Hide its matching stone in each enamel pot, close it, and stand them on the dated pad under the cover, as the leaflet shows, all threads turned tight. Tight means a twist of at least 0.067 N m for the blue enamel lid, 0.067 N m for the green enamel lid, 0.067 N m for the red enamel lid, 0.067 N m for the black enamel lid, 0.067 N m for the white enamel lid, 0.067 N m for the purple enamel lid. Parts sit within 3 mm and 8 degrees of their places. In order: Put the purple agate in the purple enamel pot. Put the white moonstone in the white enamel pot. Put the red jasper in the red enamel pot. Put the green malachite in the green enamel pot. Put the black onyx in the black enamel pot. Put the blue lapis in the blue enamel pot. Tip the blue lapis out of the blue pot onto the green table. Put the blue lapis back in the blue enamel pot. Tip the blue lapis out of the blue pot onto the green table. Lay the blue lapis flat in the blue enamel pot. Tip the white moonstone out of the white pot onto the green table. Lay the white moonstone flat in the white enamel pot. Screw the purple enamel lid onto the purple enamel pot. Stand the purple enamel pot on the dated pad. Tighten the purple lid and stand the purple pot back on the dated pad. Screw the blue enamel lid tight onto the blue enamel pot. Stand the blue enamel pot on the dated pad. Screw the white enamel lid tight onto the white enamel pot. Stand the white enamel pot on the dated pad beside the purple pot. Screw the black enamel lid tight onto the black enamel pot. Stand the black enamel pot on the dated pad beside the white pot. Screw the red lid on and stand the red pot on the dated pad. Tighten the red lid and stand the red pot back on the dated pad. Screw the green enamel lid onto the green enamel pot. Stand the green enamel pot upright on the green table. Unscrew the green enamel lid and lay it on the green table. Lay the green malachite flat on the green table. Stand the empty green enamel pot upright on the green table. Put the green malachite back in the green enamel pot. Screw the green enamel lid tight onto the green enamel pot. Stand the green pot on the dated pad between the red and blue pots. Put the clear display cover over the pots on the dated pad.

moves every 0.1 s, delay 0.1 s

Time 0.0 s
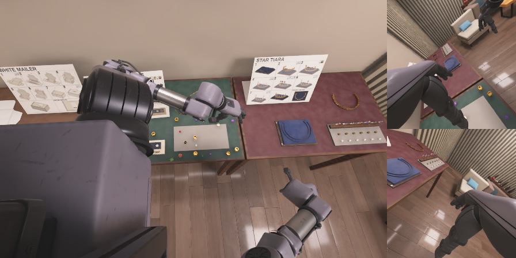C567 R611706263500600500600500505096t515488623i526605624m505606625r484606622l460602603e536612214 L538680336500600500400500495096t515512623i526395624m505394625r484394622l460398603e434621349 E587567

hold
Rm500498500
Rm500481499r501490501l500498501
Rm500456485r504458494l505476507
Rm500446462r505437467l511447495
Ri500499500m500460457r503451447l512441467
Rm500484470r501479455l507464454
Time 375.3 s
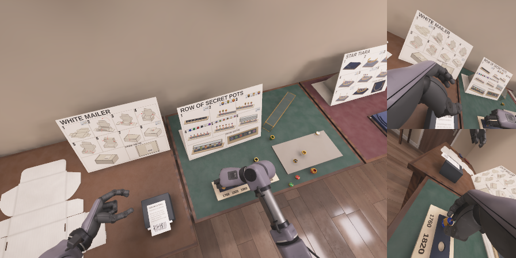C559 R539710297494600504400494495024t514528624i522568625m505566625r488542557l472540552e582654221 L448661272584543534547477415048t515485624i523422626m505422626r489460566l473463559e435644153 E483560

Ri500499500r500499505l500499504
Rr500500504l500499504
Ri500499500l500499503
hold
hold
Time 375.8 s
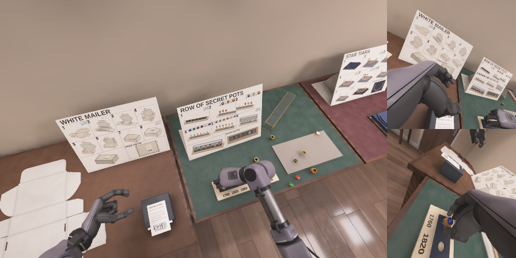C559 R539710297494600504400494495027t514526624i522568625m505568625r489540566l473538559e582654221 L448661272584543534547477415048t515485624i523422626m505422626r489460566l473463559e435644153 E483560

R501490501
R506481503500501500500
R521480511499506500500
R536485518499512500500
R547491524499518500500
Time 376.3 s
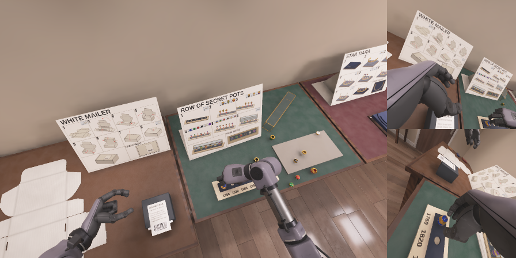C559 R544703300494600503400494501027t514526624i522568625m505568625r489540566l473538559e588653222 L447661272584543534547477415048t515485624i523422626m505422626r489460566l473463559e435644153 E483560

R550495525498521500500
R550498525498523500500
R551498526499524500500
R552498526499526500500
R552498527499527500500
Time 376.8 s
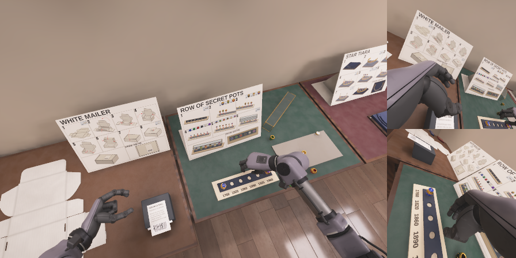C559 R570701313496600502408495538027t514526624i522568625m505568625r489540566l473538559e615640228 L447661272584543534547477415048t515485624i523422626m505422626r489460566l473463559e435644153 E483560

R552498527499528499500
R551499526499528499500
R552499526499529499500
R552499526499529499500
R552499526499528499500
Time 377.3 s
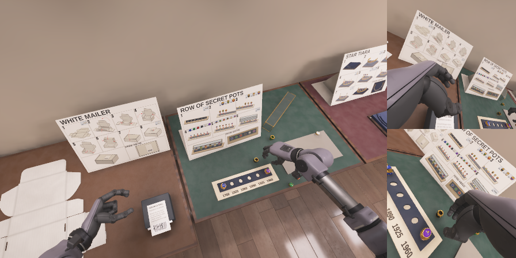C559 R596700326497600501437497578027t514526624i522568625m505568625r489540566l473538559e628629232 L448661272584543534547477415048t515485624i523422626m505422626r489460566l473463559e435644153 E483560

R551499526499527498500
R552499527499526498500
R550501526500523498500
R549503525500521498500
R546506523500518498500
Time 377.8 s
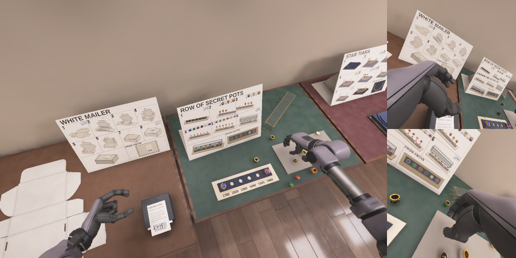C559 R623699340499600500478500597027t514526624i522568625m505568625r489540566l473538559e630626238 L448661272584543534547477415048t515485624i523422626m505422626r489460566l473463559e435644153 E483560

R536507518500513499500
R526507513500509499500
R514505507500505499500
hold
hold
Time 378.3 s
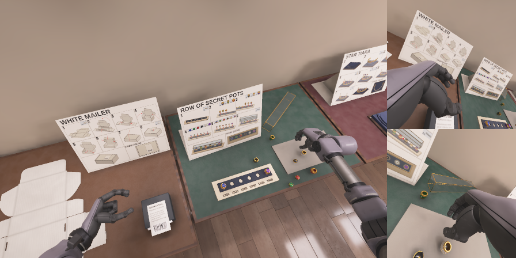C559 R637701347499600500495500600027t514526624i522568625m505568625r489540566l473538559e625628247 L448661272584543534547477415048t515485624i523422626m505422626r489460566l473463559e435644153 E483560

hold
B500499500
B502492500
B504478500
B507463500
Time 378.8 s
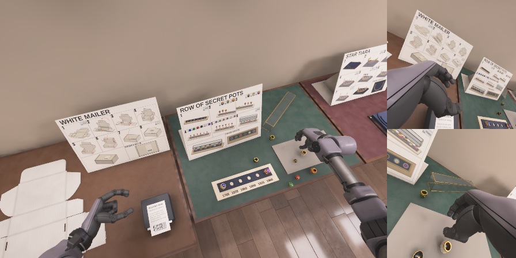C559 R637702347500600500495500600027t514526624i522568625m505568625r489540566l473538559e625628247 L448661272583543534547477415048t515485624i523422626m505422626r489460566l473463559e435644153 E483560

B510451500
B512443500
B513440500
B512442500
B511449500
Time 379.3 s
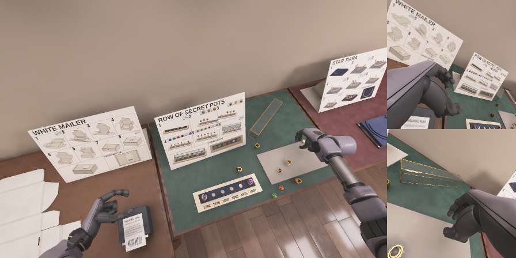C560 R634700343500600500496500600027t514526624i522568625m505568625r489540566l473538559e618626242 L444659270584543534546477414048t515485624i523422626m505422626r489460566l473463559e428642150 E483560

B508460500
B505474500
hold
hold
L497500499
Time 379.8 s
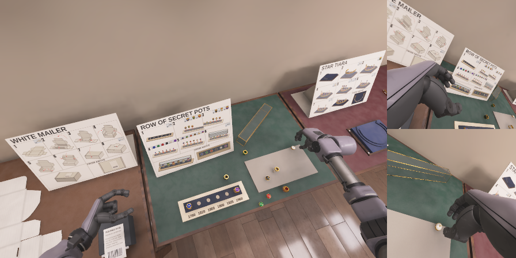C560 R633701345500600500495500600027t514526624i522568625m505568625r489540566l473538559e620628244 L444661270584543534547477415048t515485624i523422626m505422626r489460566l473463559e431644151 E483560

hold
hold
hold
hold
R500506500
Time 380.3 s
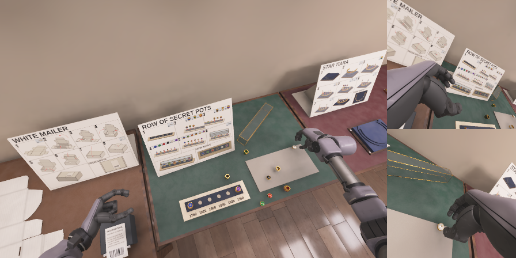C560 R633701345500600500495500600027t514526624i522568625m505568625r489540566l473538559e621628244 L443661270584543534547477415048t515485624i523422626m505422626r489460566l473463559e431643151 E483560

R501511500
R500514500
R500513499
R500508500
hold
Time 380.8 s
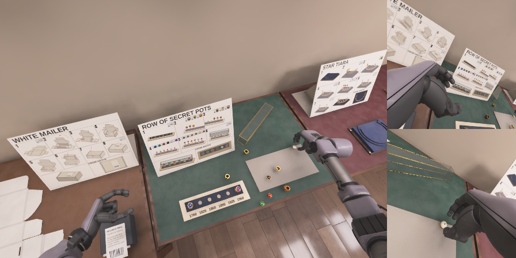C560 R633707345500600500495500600027t514526624i522568625m505568625r489540566l473538559e617630246 L443661270584543534547477415048t515485624i523422626m505422626r489460566l473463559e431643151 E483560

hold
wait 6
R500501499
hold
hold
hold
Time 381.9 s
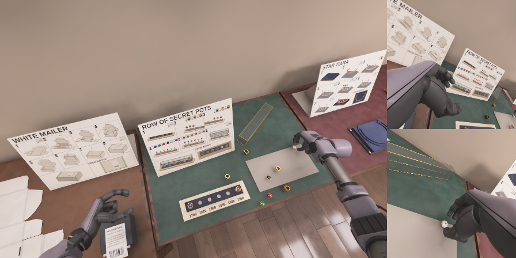C560 R633707344500600500495500600027t514526624i522568625m505568625r489540566l473538559e617631246 L443661270584543534547477415048t515485624i523422626m505422626r489460566l473463559e431643151 E483560

R500504501
R500509501
R499512501
R499512501
R499510500
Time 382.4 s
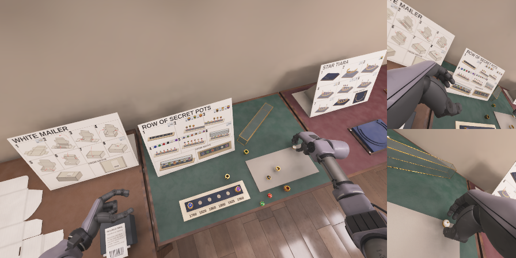C560 R633711345500600500495500600027t514526624i522568625m505568625r489540566l473538559e615632248 L443661270584543534547477415048t515485624i523422626m505422626r489460566l473463559e431643151 E483560

R500507500
R501505500
R500504500
hold
hold
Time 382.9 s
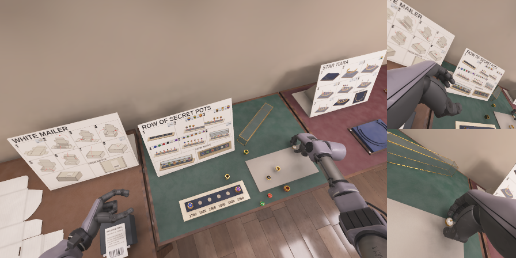C560 R633714345500600500495500600027t514526624i522568625m505568625r489540566l473538559e612633250 L443661270584543534547477415048t515485624i523422626m505422626r489460566l473463559e431643151 E483560

hold
Rt501502500i500499500m500498500
Rt501505500i500496500m500495500
Ri500496500m500495500
Rt500505500i500495500m500495500
Rt500504500i500495500m500495500
Rt500502500i500498500m500499500
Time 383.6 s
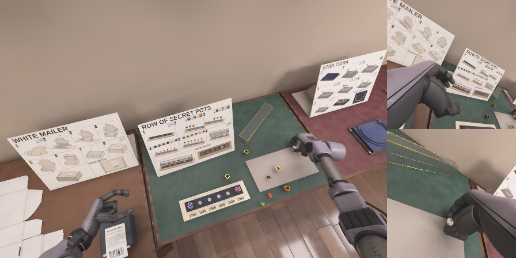C560 R633714345500600500495500600017t515531624i522564625m505563625r489540566l473538559e612633250 L443661270584543534547477415048t515485624i523422626m505422626r489460566l473463559e431643151 E483560

Rt500504499m500498499
Rt501508497i500497499m500497498r500500497l500500498
Rt501511496i500495498m500495497
Rt501509497m500495498r500500497l500500497
Rt500510497i500494498m500495498r500500497
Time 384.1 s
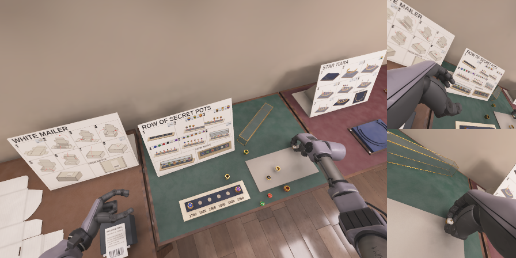C560 R633714345500600500495500600012t515534624i522562625m505561625r489540563l473538557e612633250 L443661270584543534547477415048t515485624i523422626m505422626r489460566l473463559e431643151 E483560

Rl500500498
Rr500500497l500500498
R500499500r500501497l500500498
R500494500
R499488499t502509498r500501498l500501498
